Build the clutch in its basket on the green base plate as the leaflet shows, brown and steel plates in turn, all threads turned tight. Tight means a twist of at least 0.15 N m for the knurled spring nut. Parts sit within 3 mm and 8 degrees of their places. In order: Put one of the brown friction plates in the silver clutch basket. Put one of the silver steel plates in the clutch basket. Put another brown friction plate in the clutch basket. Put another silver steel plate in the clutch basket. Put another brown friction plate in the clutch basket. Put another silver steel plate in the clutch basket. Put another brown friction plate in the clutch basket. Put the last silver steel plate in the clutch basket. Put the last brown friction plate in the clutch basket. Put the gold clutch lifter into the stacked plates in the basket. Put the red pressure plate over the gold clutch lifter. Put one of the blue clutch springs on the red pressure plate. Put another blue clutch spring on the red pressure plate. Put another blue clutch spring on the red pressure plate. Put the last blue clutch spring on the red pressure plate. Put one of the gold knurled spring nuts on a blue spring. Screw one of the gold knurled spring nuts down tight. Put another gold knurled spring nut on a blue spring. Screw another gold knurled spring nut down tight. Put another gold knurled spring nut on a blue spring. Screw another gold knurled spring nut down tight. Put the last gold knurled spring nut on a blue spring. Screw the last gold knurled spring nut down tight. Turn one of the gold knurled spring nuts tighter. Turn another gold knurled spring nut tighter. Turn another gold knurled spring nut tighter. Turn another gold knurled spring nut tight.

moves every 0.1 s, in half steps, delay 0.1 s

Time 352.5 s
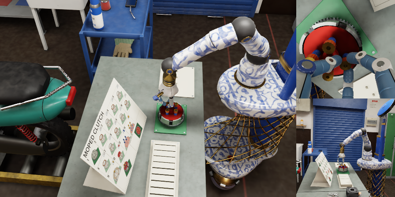C549 R520775481500600499472501596017t500484646i516501645m489512645e587666483

R500466496500490500500t500498499i500502499m498501499
R500462482500482500500
R495486458500476500500t500498501i502504501m497500501
R493514444502474500500t500498502i502505502m496499502
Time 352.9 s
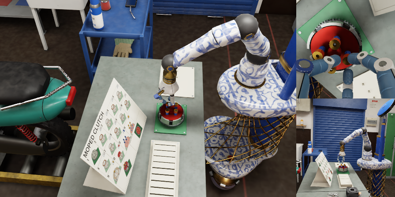C549 R520769479500600499463501593019t500482645i516504644m487513645e589664484

R495530460502476500500t500498501i502505502m496498502
R500526482500482500500t500498500i501504501m497499501
R500514494t500498500
hold
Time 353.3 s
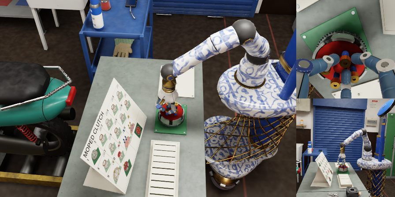C549 R519774472500600500450500586025t500479646i518509646m483511646e587667481

Ri501501500m499500500
hold
R500500500t500504500i497498500m503497500
R500504500500502500500m504497500
R500506500500504500500t500504500i496498500m504497500
R500504500500506500500t500504500i496498500m504498500
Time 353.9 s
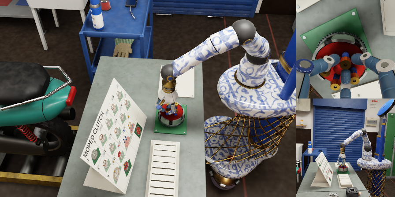C549 R519775471500600500450500587021t500481646i516509646m484509647e587668481

R500500500500508502500t500502499i497499499m504498498
R500500500500516502500t500507496i491495495m511494494
R500500500500522500500t500512494i485492491m516491490
R500498500500528500500t500514493i483491490m517490489
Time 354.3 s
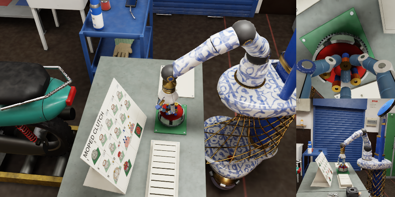C549 R519775471499600500457500590016t500484646i514507646m487508646e587668480

R500498500500532500500t500513494
R500498500500534500500m516489490
R500498500500534500500i483493490m515488490
R500498500500532500500i483494490
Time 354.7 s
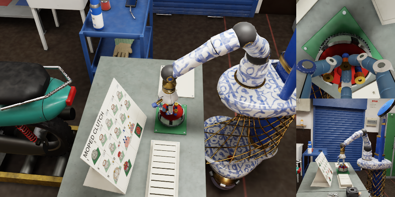C549 R519775471500600500478500597014t500485645i514505645m488509645e588669478

R500498502500532500500
R500498502500534500500i482495491m514487490
R500498500500534500500
R500498500500534500500
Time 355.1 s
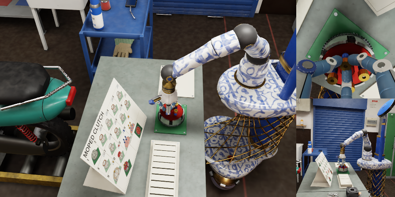C549 R519775471500600500502500600013t500485645i514505645m489509645e588670477

R500498500500534502500i482497491m514486490
R500498500500534502500
R500498500500532500500
R500498500500532500500t500514493i479496489m516483488
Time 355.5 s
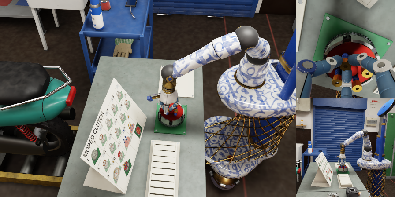C549 R519775471499600500526501596013t500485645i514505645m489509646e589671475

R500498500500530500500t500515491i476495486m518481485
R500498502500522500500t500517490i473495484m519479483
R500498502502516500500i473496484m518478483
R502498502502512500500i473497484m518477483
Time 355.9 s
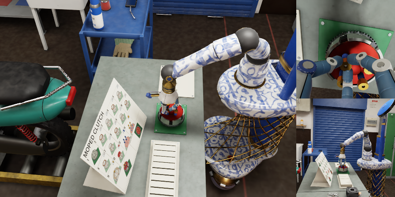C549 R519775471500600499545501589013t500486645i514503645m490511645e589672473

R500500500500498500500i473498484m518476483
Ri472499484m517476483
hold
Ri472500485m517475483
